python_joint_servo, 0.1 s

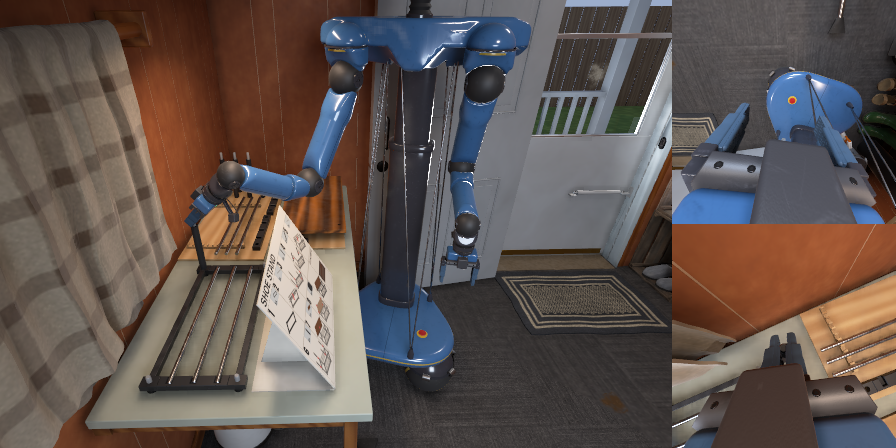R joints 26 25 94 -38 -94 51, 522 -579 988, 2 -69 -72, -100 -4 0, 10. L joints 6 -32 115 0 -83 0, 232 231 713, 0 0 -100, 10 -100 0, 94. Torso joints 675. Base. Camera 1357 119 1549, -83 -24 -50, -28 96 -1
right.servo_j([0.446, 0.441, 1.640, -0.664, -1.642, 0.883])
right.gripper.move(0.010)
left.servo_j([0.101, -0.550, 2.003, -0.001, -1.455, -0.002])
left.gripper.move(0.094)
torso.move(0.675)
base.move(0.000, 0.000, 0.000)

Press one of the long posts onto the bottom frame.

right.servo_j([0.445, 0.438, 1.640, -0.664, -1.641, 0.884])
right.gripper.move(0.036)
left.servo_j([0.102, -0.550, 2.000, 0.000, -1.452, -0.004])
